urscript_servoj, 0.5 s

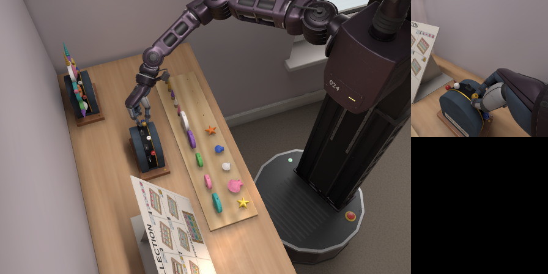R joints 69 72 -93 71 144 -27 -23, 547 -385 163, 14 53 -83, 99 -12 10, 3, tips 13 28 105, 13 51 106, 6 37 57, -8 34 50, -18 34 46. Torso joints 697. Base. Camera 863 303 1215, -34 -42 -84, -77 64 0
servoj([1.2107, 1.2495, -1.6283, 1.2472, 2.5079, -0.4658, -0.4096])
rq_move(246)
set_thumb([0.013, 0.028, 0.105])
set_index([0.013, 0.051, 0.106])
set_middle([0.006, 0.037, 0.057])
set_ring([-0.008, 0.034, 0.050])
set_little([-0.018, 0.034, 0.046])
set_torso([0.697])
set_base([0.000, 0.000, 0.0000])

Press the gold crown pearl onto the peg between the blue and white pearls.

servoj([1.1796, 1.2325, -1.6138, 1.2354, 2.5244, -0.4507, -0.4321])
rq_move(255)
set_thumb([0.014, 0.040, 0.101])
set_index([0.015, 0.039, 0.101])
set_middle([0.006, 0.037, 0.055])
set_ring([-0.009, 0.035, 0.049])
set_little([-0.018, 0.034, 0.044])
set_base([0.000, 0.000, -0.0002])
